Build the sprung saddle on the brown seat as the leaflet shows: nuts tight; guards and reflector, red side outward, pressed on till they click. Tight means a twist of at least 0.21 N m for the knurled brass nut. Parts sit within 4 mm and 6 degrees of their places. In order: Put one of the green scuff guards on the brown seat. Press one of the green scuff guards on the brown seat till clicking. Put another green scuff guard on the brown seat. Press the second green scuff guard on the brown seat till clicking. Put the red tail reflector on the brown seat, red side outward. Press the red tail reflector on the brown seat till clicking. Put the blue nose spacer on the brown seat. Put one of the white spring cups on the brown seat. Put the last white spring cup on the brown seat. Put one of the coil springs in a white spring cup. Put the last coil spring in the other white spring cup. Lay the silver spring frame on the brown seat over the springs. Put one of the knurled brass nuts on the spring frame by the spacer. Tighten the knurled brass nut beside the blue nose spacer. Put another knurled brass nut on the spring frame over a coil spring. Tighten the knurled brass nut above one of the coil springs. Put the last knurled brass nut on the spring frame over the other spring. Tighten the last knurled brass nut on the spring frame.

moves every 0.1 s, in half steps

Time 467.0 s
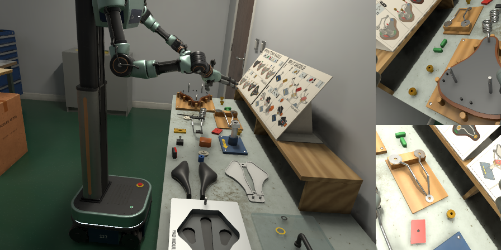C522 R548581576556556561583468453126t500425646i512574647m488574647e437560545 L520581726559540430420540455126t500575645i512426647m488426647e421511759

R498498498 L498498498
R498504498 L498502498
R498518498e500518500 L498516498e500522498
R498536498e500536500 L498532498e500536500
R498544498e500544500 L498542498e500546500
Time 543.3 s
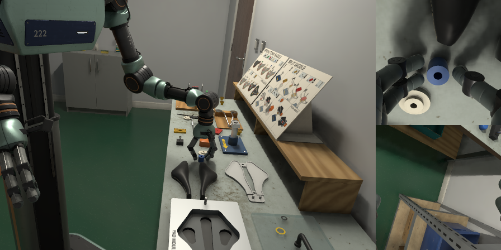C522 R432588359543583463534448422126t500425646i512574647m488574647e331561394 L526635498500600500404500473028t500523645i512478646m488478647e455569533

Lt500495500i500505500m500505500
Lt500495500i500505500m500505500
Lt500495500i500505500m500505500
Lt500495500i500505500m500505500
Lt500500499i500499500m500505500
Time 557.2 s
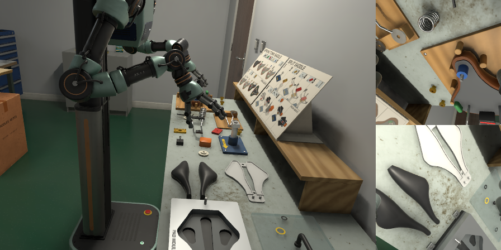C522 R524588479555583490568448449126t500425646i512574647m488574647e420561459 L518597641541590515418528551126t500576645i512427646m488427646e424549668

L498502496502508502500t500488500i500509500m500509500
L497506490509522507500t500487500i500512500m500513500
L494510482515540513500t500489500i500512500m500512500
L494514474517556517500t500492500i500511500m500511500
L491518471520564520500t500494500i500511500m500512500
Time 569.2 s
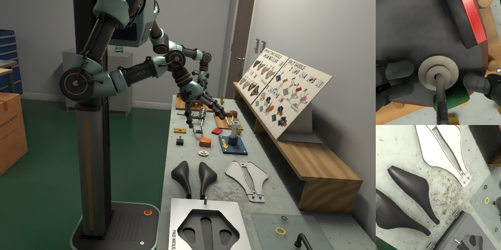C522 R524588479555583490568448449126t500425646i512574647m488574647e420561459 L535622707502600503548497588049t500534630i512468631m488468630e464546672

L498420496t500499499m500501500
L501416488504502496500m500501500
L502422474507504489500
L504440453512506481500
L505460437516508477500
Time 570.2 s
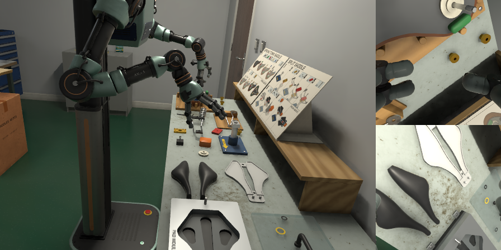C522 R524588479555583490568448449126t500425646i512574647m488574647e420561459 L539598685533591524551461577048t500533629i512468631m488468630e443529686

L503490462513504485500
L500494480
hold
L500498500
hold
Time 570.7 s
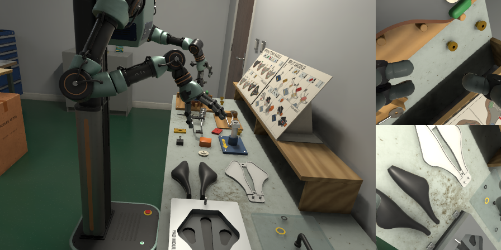C522 R524588479555583490568448449126t500425646i512574647m488574647e420561459 L540597680540587528550454574048t500533629i512468631m488468630e441532684

hold
B498494495
B495485486
B492474476
B489463466
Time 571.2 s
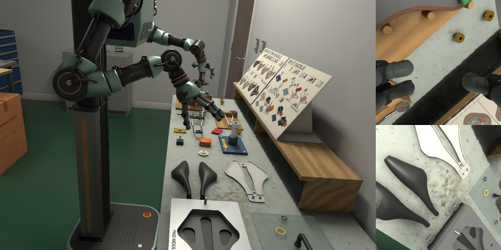C522 R520588471555583487566448447126t500425646i512574647m488574647e414561453 L543598671541588526552454572048t500533629i512468631m488468630e444532678

B485453458
B482446451
B480441445
B479439443
B478436441
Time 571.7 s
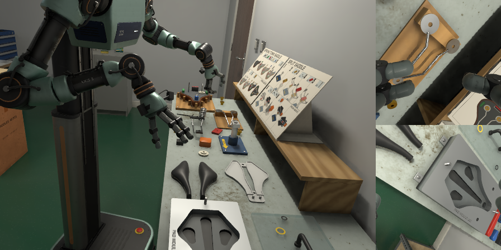C522 R492588426552583478556448435126t500425646i512574647m488574647e385561429 L552597618545587519565454561048t500533629i512468631m488468630e456532645

B478437442
B479439443
B480443446
B483449452
B486457459
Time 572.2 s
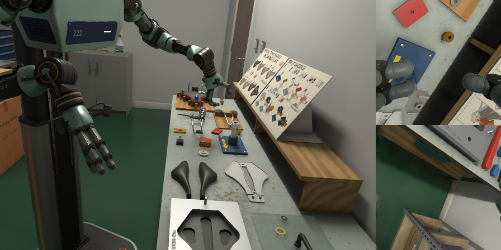C522 R452589385546583468541448425126t500425646i512574647m488574647e349561410 L549596561548587510575454546048t500533629i512468631m488468630e461532607

B489466469
B492476478
B496487488
hold
hold
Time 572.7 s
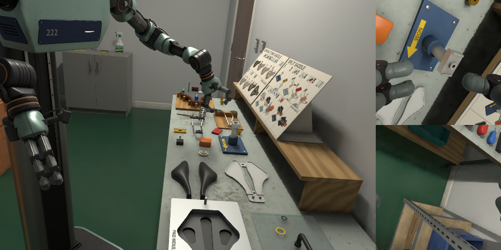C522 R436588373544583465536448423126t500425646i512574647m488574647e336561405 L546596542548587506578453541048t500533629i512468631m488468630e461533593

hold
hold
hold
hold
hold
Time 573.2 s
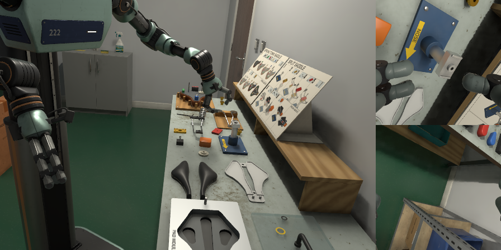C522 R437588373544583465536448423126t500425646i512574647m488574647e336561405 L546597542548587506579454541048t500533629i512468631m488468630e462533593

hold
hold
L491506487501502504500
L479514468499504510500
L468526447498508516500
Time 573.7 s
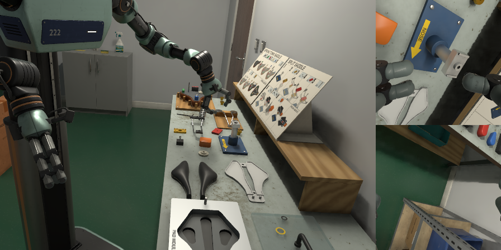C522 R437588374544583465536448423126t500425646i512574647m488574647e336561405 L545599540545589505581457540048t500533629i512468631m488468630e460538590

L463534436499510520500
L460542431499510527500
L463544433500510529500
L468546440499510532500
L472544449499508532500
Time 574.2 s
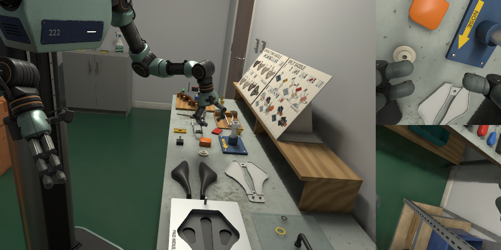C522 R437588373544583465536448423126t500425646i512574647m488574647e336561405 L535610522523597501592478532048t500533629i512468631m488468630e456561567

L475548454500508533500
L477550458501508531500
L481546472500504522500
L488540486499502510500
L494524494
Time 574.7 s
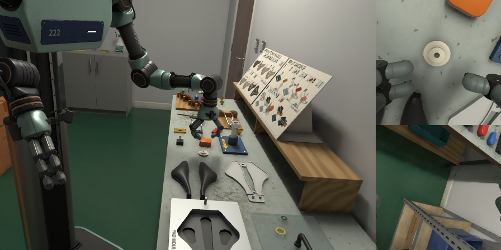C522 R437588373544583465536448423126t500425646i512574647m488574647e336561405 L530623513500600500596500527048t500533629i512468631m488468630e459568550

L497506499500500500500
hold
L498498501
L498502501
L498522501
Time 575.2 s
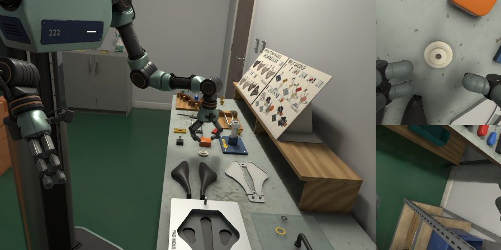C522 R437588373544583465536448423126t500425646i512574647m488574647e336561405 L530624513500600500596500527048t500533629i512468631m488468630e458568549

L498544501
L498558501
L501560502
L500554500
L497540499
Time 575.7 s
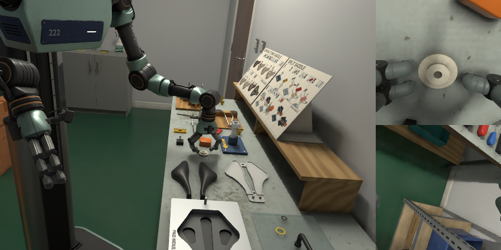C522 R437588373544583465536448423126t500425646i512574647m488574647e336561405 L530639513500600500596500527048t500533629i512468631m488468630e457569545

L498522501
hold
hold
hold
Lt500497500i500504500m500504500
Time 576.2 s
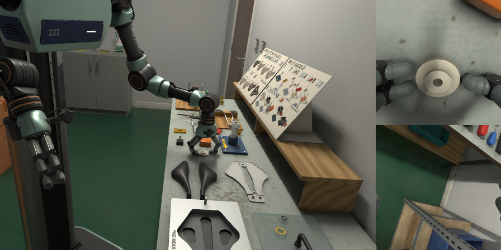C522 R437588373544583465536448423126t500425646i512574647m488574647e336561405 L530641513500600500596500527047t500533629i512468630m488469630e458569544

Lt500496500i500505500m500505500
hold
Lt500494500i500505500m500505500
L497500502i500504500
Lt500501500i500501500m500500501
Lt500500499m500501500
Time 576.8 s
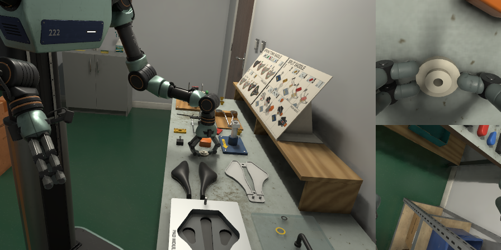C522 R437588373544583465536448423126t500425646i512574647m488574647e336561405 L530641513500600500596500527038t500528630i512473630m488474630e457569544

Lt500498498i500502499m500502499
hold
Lt500496499i500503500m500503500
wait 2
L498492501
L498484501
L500474500
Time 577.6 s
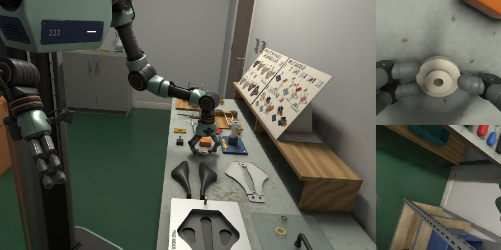C522 R437588373544583465536448423126t500425646i512574647m488574647e336561405 L530639513500600500596500527036t500527629i512474631m488474631e457569544

L499466503
L500444507498494494500
L500428512498486487500
L499426517498478482500
L501432521497474478500
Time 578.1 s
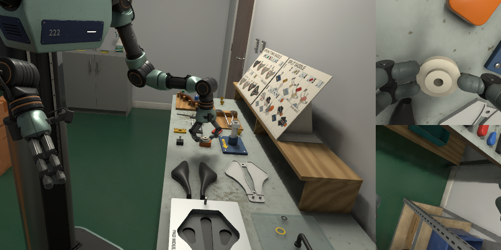C522 R437588373544583465536448423126t500425646i512574647m488574647e336561405 L530624516511599500592490539036t500527629i512474631m488474631e455568553

L503436522495472474500
L503436522492472474500
L503436522492474477500
L503436522491474475500
L501438523491472475500
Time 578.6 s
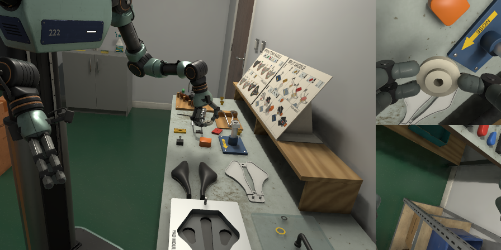C522 R437588373544583465536448423126t500425646i512574647m488574647e336561405 L532607522534594499575474561036t500527629i512474631m488474631e451560571

L500440522489474476500
L501450516490480481500
L500462512491486487500
L500478507495492492500
hold
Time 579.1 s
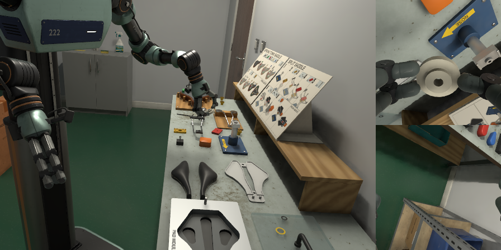C522 R437588374544583465536448423126t500425646i512574647m488574647e336561405 L532597525546589498561470573036t500527629i512474631m488474631e453548585

hold
hold
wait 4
Lt500497500i500503498m500503498 B500502501
B500508505
B499518511
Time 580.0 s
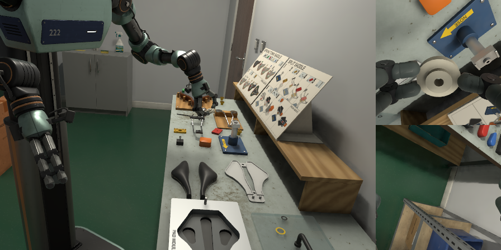C522 R438589374544583465536448423126t500425646i512574647m488574647e337561406 L533597526547588499561469573036t500528630i512475630m488475630e453548587

B498527518
B498536524
B497544529
B496551533
B495558537
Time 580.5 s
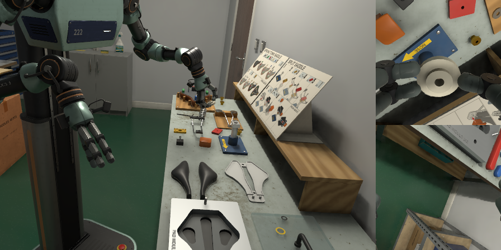C522 R456588398547583469543448427126t500425646i512574647m488574647e352561420 L536597558546589503554469578036t500528630i512475629m488475630e451547611

B495562540
B495566543
B494568546
B494569546
B494571547
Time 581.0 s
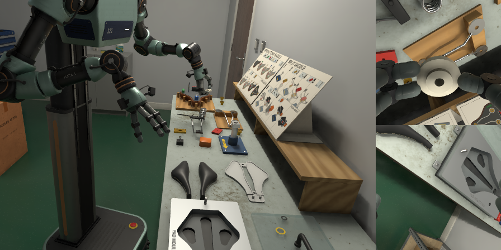C522 R482588444551583477555448435126t500425646i512574647m488574647e376561448 L535597615545589510541469586036t500528630i512475629m488475630e442547653

B494569545
B494567544
B495563542
Li500502500 B496557538
B496552534
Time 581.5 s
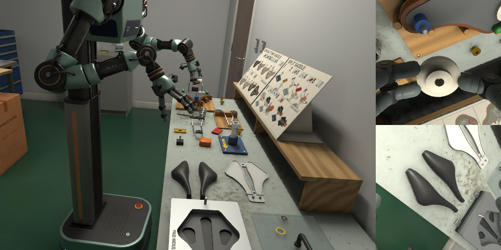C522 R500588492554583485564448444126t500425646i512574647m488574647e394561479 L525597670543589517526470592036t500528630i512475630m488475630e427547692

B497545529
L497496494 B498537524
B498529519
B498520514
B499511508
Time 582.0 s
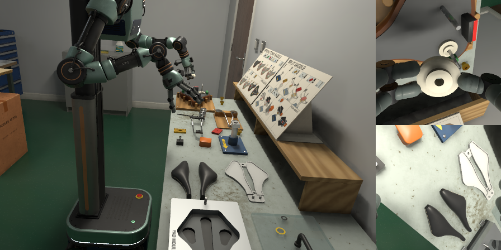C522 R506588519555583490569448450126t500425646i512574647m488574647e402561496 L516597697542589520519470594036t500528630i512474630m488475630e417548711

hold
hold
hold
hold
hold
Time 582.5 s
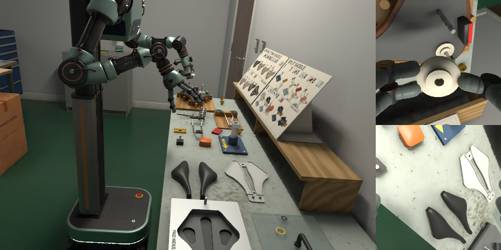C522 R506588519555583491569448450126t500425646i512574647m488574647e402561497 L516597698541589521518469593036t500528630i512474630m488475630e416548712

hold
L496500506494492504500
L497504510487484513500
L497508516481474519500
L495510520478466524500
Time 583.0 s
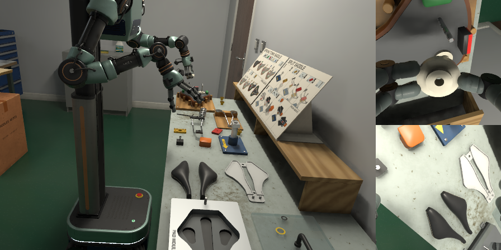C522 R506588519556583490569448450126t500425646i512574647m488574647e402561498 L515599700532593518510478597036t500528630i512474630m488475630e420547713

L494512523478462528500t500496498m500502500
L494512525480462529500
L494512523482462529500
L493514521484464529500
L495524514489474521500
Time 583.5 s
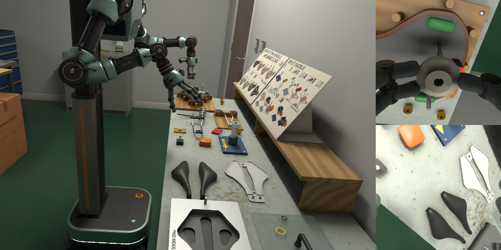C522 R506588520556583490569448450126t500425646i512574647m488574647e402561498 L513603706502600505478495598036t500527629i512474630m488474630e433551709

L496532506495486510500
L496522502500494504500
L496506500
hold
hold
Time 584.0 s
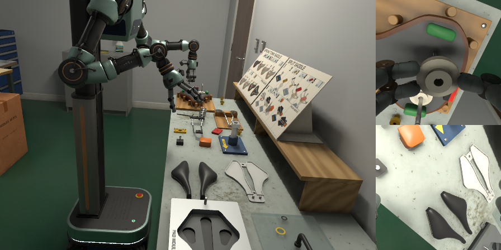C522 R506588519556583490569448450126t500425646i512574647m488574647e402561497 L513607707497600503472496596036t500527629i512474630m488474630e435554706

L500504498500502496500
L500508498497500492500
L498512498497500492500
L498514498
L498518498
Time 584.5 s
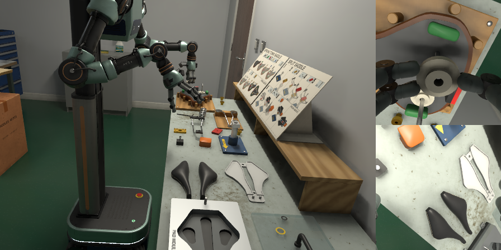C522 R506588520556583490569448450126t500425646i512574647m488574647e402561497 L513610707501600502472498596036t500527629i512474630m488474630e433554706

L500522500
L498530500
L498534498
L498536498
L498532500
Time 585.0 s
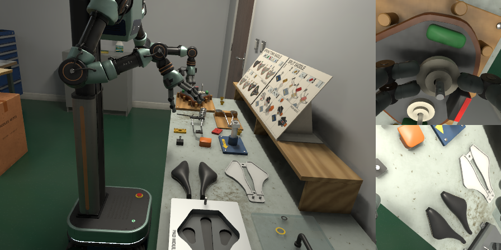C522 R506588519555583490569448450126t500425646i512574647m488574647e402561498 L513619707501600502472498596036t500527629i512474630m488474630e433558702

L498532500
L498530498
L498524498
L498518500
L498508500
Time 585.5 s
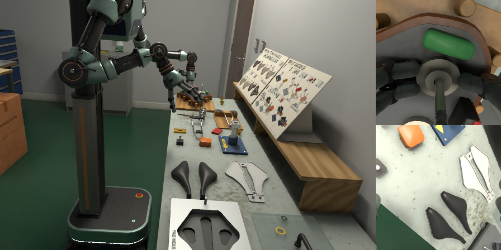C522 R506588519555583490569448450126t500425646i512574647m488574647e402561498 L513626707501600502472498596036t500527629i512474630m488474630e434560698

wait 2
Lt500498499i500501500m500501500
Lt500501500i500501500m500501500
Lt500502500i500498500m500498500
Lt500503500i500497500m500497500
Lt500503500i500495500m500495500
Lt500503500
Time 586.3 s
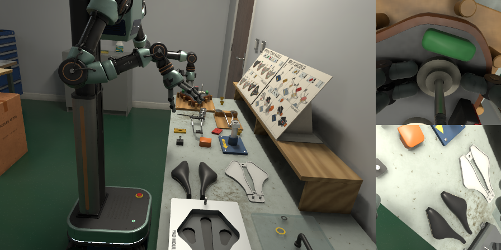C522 R506588519555583490569448450126t500425646i512574647m488574647e402561498 L513627707501600502472498596043t500531630i512471630m488471630e434560698

Li500496500m500496500
hold
Li500497501m500497501
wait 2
L498478500
L498454500
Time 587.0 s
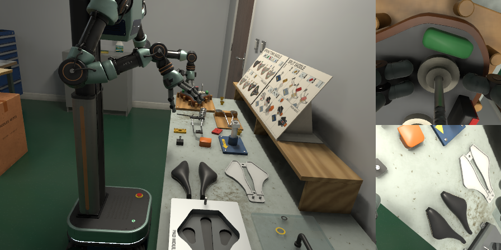C522 R506588519555583490569448450126t500425646i512574647m488574647e402561498 L513624707501600502472498596048t500533629i512468630m488468631e433560699

L498434500i500501500m500501500
L500420496500498500500
L503418482500488494500
L508424467501474488500
L511442451499460482500
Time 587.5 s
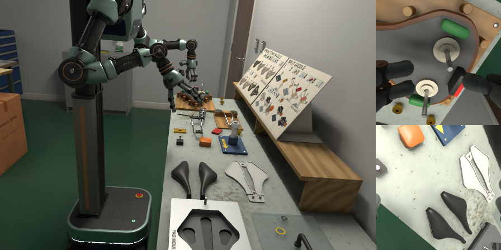C522 R506588520555583490569448450126t500425646i512574647m488574647e402561498 L515604703507600503460500592047t500533630i512468630m488468631e432553707

L514462439496450476500
L515478433494446474500
L515482431494444472500
L515486433492446472500
L515486431488446471500
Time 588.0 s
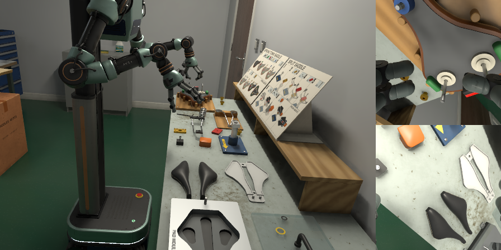C522 R506588519555583490569448450126t500425646i512574647m488574647e402561498 L520599685529596506423519561047t500533630i512468630m488469631e428561698

L515488435486448471500
L514490437484450473500
L510490449486460477500
L507492461489472483500
L503496480493486490500
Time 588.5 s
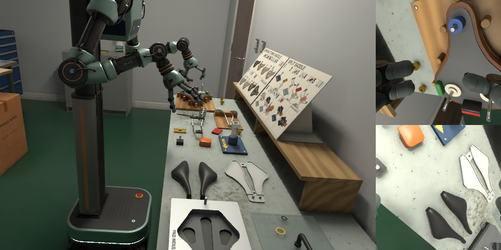C522 R506588519555583491569448450126t500425646i512574647m488574647e402561498 L523597671545589508413541527047t500533630i512468630m488469631e423571678

hold
hold
hold
hold
Lt500505505i500495505m500495505
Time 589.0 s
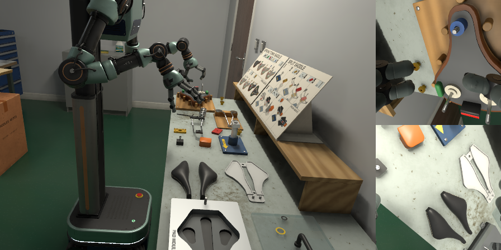C522 R506588519555583490569448450126t500425646i512574647m488574647e402561498 L523597671545589508413542526048t500533630i512468631m488468631e423571676

Lt500517514i500482514m500482514
Lt500530516i500468516m500468516
Lt500534509i500466509m500466509
hold
L500498500t500512499i500490499m500490499
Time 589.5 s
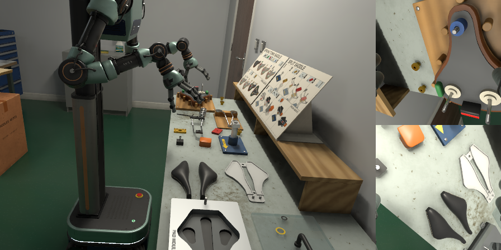C522 R506588519555583490569448450126t500425646i512574647m488574647e402561498 L523597671545589508413542526126t500572646i512428646m488428647e423571676

Li500497500
Lt500502500
L498498498500498500500t500495500i500506500m500505500
L501502486492490499500t500487500i500513500m500513500
L506506472482480499500i500512500m500512500
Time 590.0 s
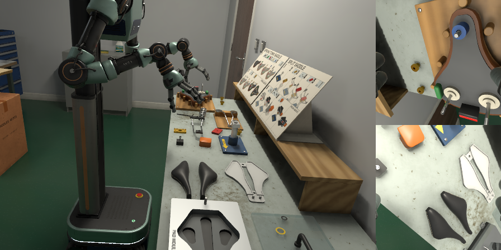C522 R506588519556583490569448450126t500425646i512574647m488574647e402561498 L524598669545589507412543520112t500565646i512436647m488436647e423572675

L513510455472468500500t500491500i500511500m500511500
L516512443464460501500t500494500i500512500m500511500
L518516439460456501500t500495500i500512500m500512500
L518520441460456503500t500494500i500511500m500511500
L516522443458458507500t500493500i500512500m500512500
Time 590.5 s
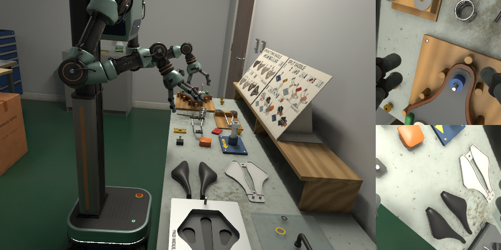C522 R506588519555583491569448450126t500425646i512574647m488574647e402561498 L529602654543590493412540472085t500555646i512453647m488453647e428575660

L514524445459462509500t500492500i500512500m500512500
L514528447457464511500t500491500i500512500m500512500
L515532451457464513500t500491500i500505500m500505500
L515534453459466515500t500491500i500505500m500505500
L513540455461470515500t500491500
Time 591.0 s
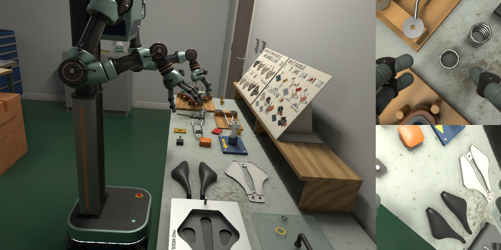C522 R506588519555583491569448450126t500425646i512574647m488574647e402561498 L533611640538589472425511435060t500542646i512465647m488465647e433575655

L508542467473478512500t500499500i500501500m500501500
L505540482482486507500t500493499i500507499m500507499
L499522492t500497500i500501500m500501500
Lt500495500
hold
